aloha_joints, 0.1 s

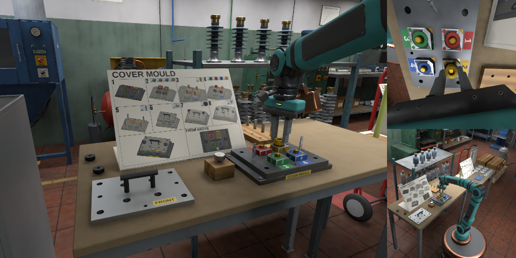R joints 28 -12 119 0 73 62, 468 -219 71, -1 0 -100, 100 0 -1, 28. Base. Camera 81 434 315, 75 -60 -30, -62 -78 1
[0.491, -0.205, 2.070, -0.004, 1.279, 1.083, 0.26, 0.000, 0.000, 0.000]

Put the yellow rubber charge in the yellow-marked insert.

[0.491, -0.203, 2.079, -0.003, 1.268, 1.083, 0.24, 0.000, 0.000, 0.000]
